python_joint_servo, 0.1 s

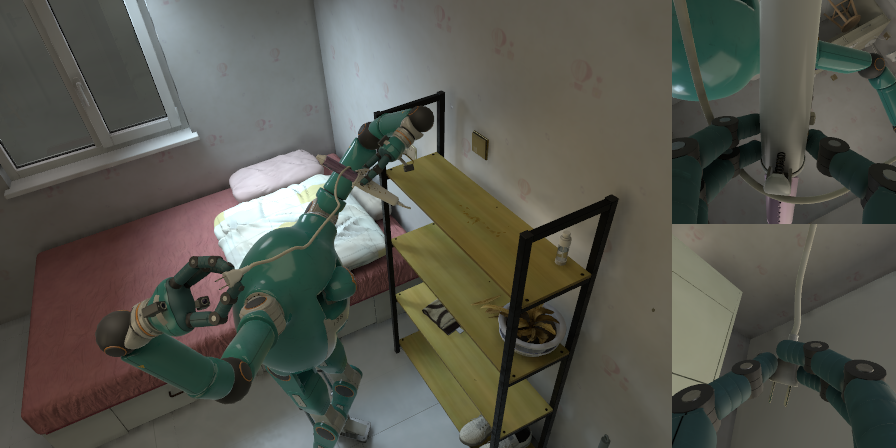R joints 118 87 11 59 80 -85 -60, 267 -537 1728, 85 32 43, -53 62 58, 6, tips 0 -14 146, 12 3 144, -12 16 147. L joints -33 141 82 80 14 98 -8, 221 110 1454, -52 -72 -45, 51 -69 51, 27, tips 0 22 145, 12 -22 146, -12 -22 146. Torso joints 485. Camera 654 -923 2219, -36 69 -63, 92 36 -13
right.servo_j([2.060, 1.515, 0.184, 1.033, 1.388, -1.482, -1.054])
right.gripper.move(0.006)
right.move_thumb(0.000, -0.014, 0.146)
right.move_index(0.012, 0.003, 0.144)
right.move_middle(-0.012, 0.016, 0.147)
left.servo_j([-0.568, 2.466, 1.440, 1.389, 0.248, 1.704, -0.134])
left.gripper.move(0.027)
left.move_thumb(0.000, 0.022, 0.145)
left.move_index(0.012, -0.022, 0.146)
left.move_middle(-0.012, -0.022, 0.146)
torso.move(0.485)

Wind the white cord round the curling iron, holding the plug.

right.servo_j([2.077, 1.543, 0.178, 1.039, 1.389, -1.505, -1.068])
right.gripper.move(0.000)
right.move_thumb(0.000, -0.004, 0.142)
right.move_middle(-0.012, 0.000, 0.140)
left.servo_j([-0.614, 2.469, 1.442, 1.292, 0.477, 1.701, -0.041])
left.gripper.move(0.012)
left.move_thumb(0.000, -0.002, 0.134)
left.move_index(0.012, -0.003, 0.139)
left.move_middle(-0.012, -0.002, 0.139)
